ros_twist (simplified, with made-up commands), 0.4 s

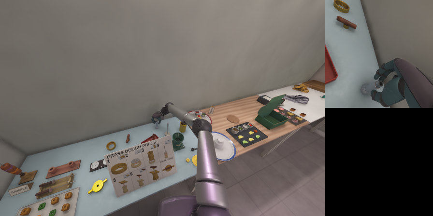R 721 247 76, 0 0 -100, 28 96 0, 24, tips 15 27 124, 24 66 125, 7 66 126, -10 40 66, -21 39 60. Base. Camera 29 159 825, 77 4 -64, 5 -100 0

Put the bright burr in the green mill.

twist: {linear: {x: 0.000, y: 0.000, z: 0.000}, angular: {x: 0.00, y: 0.00, z: 0.00}}
gripper: {position: 0.011}
thumb: {thumb_x: 0.000, thumb_y: 0.012, thumb_z: 0.000}
index: {index_x: 0.000, index_y: -0.016, index_z: 0.000}
middle: {middle_x: 0.000, middle_y: -0.020, middle_z: 0.000}
ring: {ring_x: 0.000, ring_y: 0.000, ring_z: 0.000}
little: {little_x: 0.000, little_y: 0.000, little_z: 0.000}
cmd_vel: {linear: {x: 0.000, y: 0.000}, angular: {z: 0.000}}
